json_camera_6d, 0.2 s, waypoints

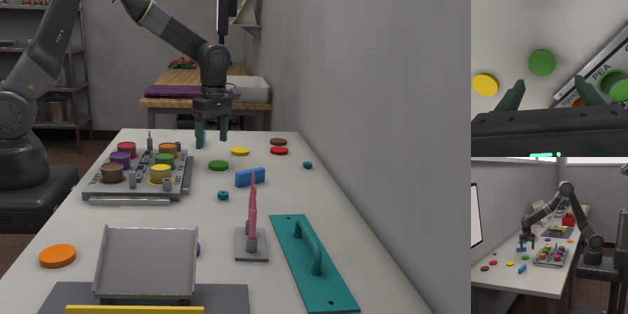R -66 -47 1112, -4 94 33, -67 22 -71, 82. Base. Camera 1268, 4 -94 -33
{"arm": {"position": [-0.066, -0.047, 1.112], "rotation": [0.745, 0.251, -0.619, -0.666, 0.220, -0.713], "gripper": 0.082}, "base": [0.000, 0.000, 0.000]}

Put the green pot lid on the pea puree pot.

{"arm": {"position": [-0.049, -0.020, 1.121], "rotation": [0.745, 0.246, -0.620, -0.666, 0.224, -0.711], "gripper": 0.082}, "base": [0.000, 0.000, 0.000]}
